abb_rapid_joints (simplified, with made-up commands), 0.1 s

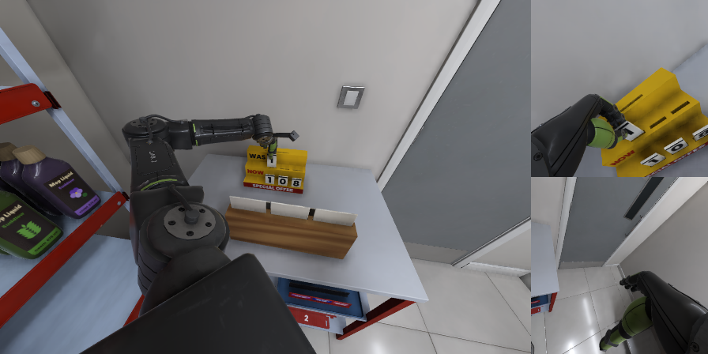R joints 145 51 -94 99 -77 98 -131, 406 -228 500, 0 0 -100, 100 0 0, 96, tips 15 -12 123, 21 106 124, 4 106 125, -13 107 122, -28 104 102. L joints 66 94 -72 104 49 -63 67, 431 582 151, 7 10 -99, -71 -70 -12, 0, tips 15 -40 125, 24 -55 125, 6 -54 126, -10 -43 56, -22 -42 51. Torso joints 452. Base. Head 57 41. Camera 68 72 578, 41 63 -66, 84 -55 0
T_ROB_R: MoveAbsJ [145.4,50.5,-94.3,99.4,-76.7,97.9,-130.6], v10, fine, tool0;
T_ROB_R: g_MoveTo 96.0;
T_ROB_R: Set_thumb [14.9,-12.0,123.1];
T_ROB_R: Set_index [21.1,105.6,124.2];
T_ROB_R: Set_middle [3.9,106.3,125.3];
T_ROB_R: Set_ring [-12.6,106.7,121.6];
T_ROB_R: Set_little [-28.2,104.3,102.2];
T_ROB_L: MoveAbsJ [66.3,93.5,-72.3,104.4,49.3,-63.1,67.5], v10, fine, tool0;
T_ROB_L: g_MoveTo 0.0;
T_ROB_L: Set_thumb [14.8,-40.0,124.6];
T_ROB_L: Set_index [23.9,-55.3,124.9];
T_ROB_L: Set_middle [6.0,-54.5,125.6];
T_ROB_L: Set_ring [-9.9,-43.0,56.0];
T_ROB_L: Set_little [-22.0,-41.6,50.6];
Set_torso [451.5];
Set_base [0.0,0.0,0.0];
Set_head [56.8,41.2];

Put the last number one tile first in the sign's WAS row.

T_ROB_L: MoveAbsJ [65.7,93.3,-72.8,104.2,48.7,-62.3,68.2], v40, fine, tool0;
T_ROB_L: Set_thumb [14.9,-49.0,121.7];
T_ROB_L: Set_index [22.4,-51.6,124.3];
T_ROB_L: Set_middle [5.7,-49.3,123.4];
T_ROB_L: Set_ring [-10.0,-42.8,55.9];
T_ROB_L: Set_little [-21.4,-41.8,51.3];
Set_head [56.7,41.2];
